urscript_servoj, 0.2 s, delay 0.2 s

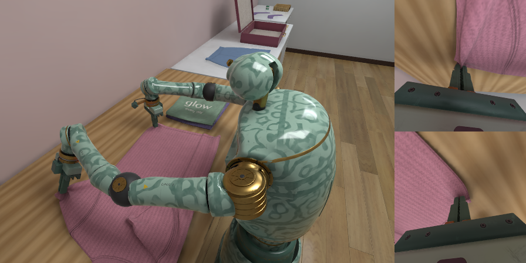R joints 88 28 -62 72 115 -129 28, 634 -208 32, -1 0 -100, 84 -55 -1, 2. L joints 93 16 -63 47 79 -122 -51, 729 288 54, 19 42 -89, -91 42 0, 4. Torso joints 188. Base. Camera 103 625 725, 27 -75 -61, -94 -35 2
servoj([1.5309, 0.4817, -1.0853, 1.2633, 2.0082, -2.2484, 0.4870]) # right
rq_move(251) # right
servoj([1.6254, 0.2804, -1.0976, 0.8227, 1.3738, -2.1239, -0.8819]) # left
rq_move(247) # left
set_torso([0.188])
set_base([0.000, 0.000, 0.0000])

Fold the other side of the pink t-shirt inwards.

servoj([1.5418, 0.4980, -1.0848, 1.2977, 2.0472, -2.2795, 0.4449]) # right
rq_move(255) # right
servoj([1.6409, 0.2885, -1.0738, 0.8612, 1.4367, -2.2391, -0.7733]) # left
rq_move(251) # left
